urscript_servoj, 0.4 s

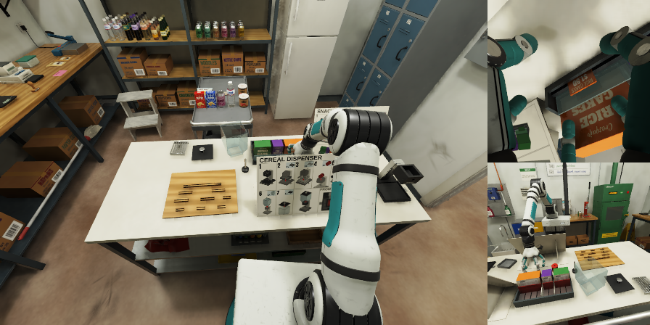R joints 6 48 87 7 31 -19, 725 -59 86, 25 3 -97, 96 13 26, 109, tips 0 -62 147, 59 -19 147, 37 51 146, -37 51 146, -59 -19 147. Torso joints 771. Base. Camera 21 191 854, 65 4 -76, 7 -100 0
servoj([0.1131, 0.8323, 1.5171, 0.1191, 0.5408, -0.3381])
rq_move(80)
set_thumb([0.000, -0.062, 0.147])
set_index([0.059, -0.019, 0.147])
set_middle([0.037, 0.051, 0.146])
set_ring([-0.037, 0.051, 0.146])
set_little([-0.059, -0.019, 0.147])
set_torso([0.771])
set_base([0.000, 0.000, 0.0000])

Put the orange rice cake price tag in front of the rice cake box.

servoj([0.0312, 0.7310, 1.4700, 0.0503, 0.7390, -0.1951])
set_middle([0.037, 0.051, 0.147])
set_ring([-0.037, 0.050, 0.146])
set_little([-0.059, -0.020, 0.147])
set_base([0.000, 0.000, 0.0002])
